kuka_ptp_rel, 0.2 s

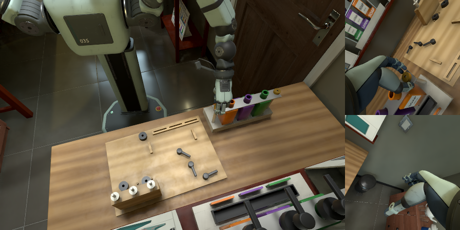R joints 169 36 40 88 78 -27 -37, 475 -329 1239, 1 1 -100, 96 -29 0, 81, tips 13 -10 103, 18 89 104, 3 90 105, -11 90 102. L joints 151 23 -51 118 -38 -1 -43, 406 454 931, -1 0 -100, -100 1 1, 35, tips 13 -15 104, 20 -63 105, 5 -63 105, -8 -34 53. Torso joints 697. Base. Camera 812 277 1536, -54 1 -84, 7 100 -3

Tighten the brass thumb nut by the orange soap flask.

R: PTP_REL {A1 -0.09, A2 -0.06, A3 0.00, A4 -0.08, A5 -0.04, A6 -0.01, A7 0.00}
L: PTP_REL {A1 -1.90, A2 -9.02, A3 4.95, A4 5.65, A5 13.26, A6 9.82, A7 27.57}
L: GRIP(30.2)
L: SET_thumb({thumb_x 0.2, thumb_y -3.4, thumb_z -0.2})
L: SET_index({index_x 0.0, index_y 3.5, index_z 0.0})
L: SET_middle({middle_x 0.1, middle_y 3.7, middle_z 0.0})
L: SET_ring({ring_x 0.0, ring_y 0.5, ring_z 1.5})
